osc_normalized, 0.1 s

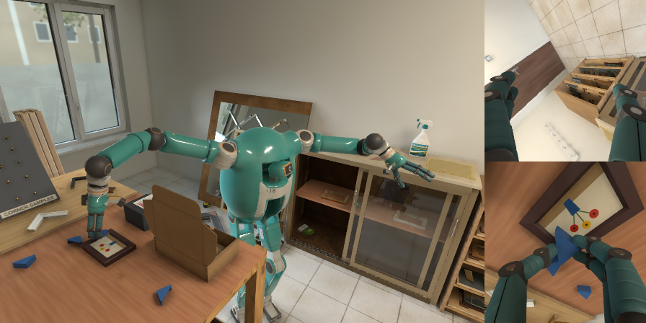R 202 -791 59, -6 -16 -99, 96 -27 -1, 18, tips 0 -17 146, 12 17 147, -12 17 147. L 560 393 130, 65 45 -62, -75 21 -63, 126, tips 0 75 145, 12 -74 147, -12 -74 147. Base. Camera 1111 -770 637, -80 47 -38, 50 87 2

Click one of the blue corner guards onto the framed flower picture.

[0.164, -0.007, 0.002, 0.002, 0.000, -0.037, 0.96, 0.000, 0.000, 0.000, 0.000, 0.000, 0.000, 0.000, 0.000, 0.000, 0.000, 0.000, 0.000, 0.000, 0.000, 0.000, -1.00, 0.000, 0.000, 0.000, 0.000, 0.000, 0.000, 0.000, 0.000, 0.000, 0.000, 0.000, 0.000]
